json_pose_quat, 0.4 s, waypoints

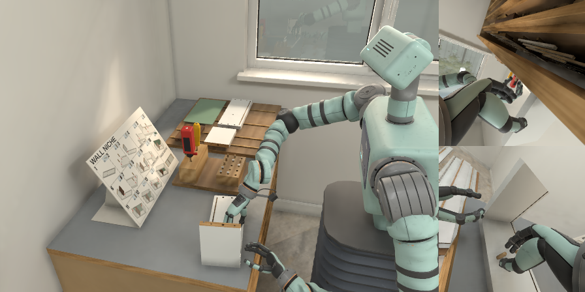R 448 73 53, 1 5 -100, 68 73 4, 20, tips 13 23 105, 20 55 106, 5 55 105. L 387 178 52, 95 10 31, -11 99 0, 40, tips 12 -13 104, 20 -65 105, 6 -65 105. Base. Camera 268 936 912, 22 -82 -52, -97 -25 -2
{"right": {"position": [0.448, 0.073, 0.053], "rotation": [0.006, -0.367, -0.930, -0.023], "gripper": 0.020, "thumb": [0.013, 0.023, 0.105], "index": [0.020, 0.055, 0.106], "middle": [0.005, 0.055, 0.105]}, "left": {"position": [0.387, 0.178, 0.052], "rotation": [0.807, -0.030, 0.588, 0.043], "gripper": 0.040, "thumb": [0.012, -0.013, 0.104], "index": [0.020, -0.065, 0.105], "middle": [0.006, -0.065, 0.105]}, "base": [0.000, 0.000, 0.000]}

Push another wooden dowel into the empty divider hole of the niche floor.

{"right": {"position": [0.451, 0.077, 0.059], "rotation": [-0.009, -0.367, -0.930, -0.010], "gripper": 0.021, "thumb": [0.013, 0.022, 0.104], "index": [0.020, 0.056, 0.105]}, "left": {"gripper": 0.041, "thumb": [0.013, -0.012, 0.104], "middle": [0.006, -0.065, 0.106]}, "base": [0.000, 0.001, 0.000]}
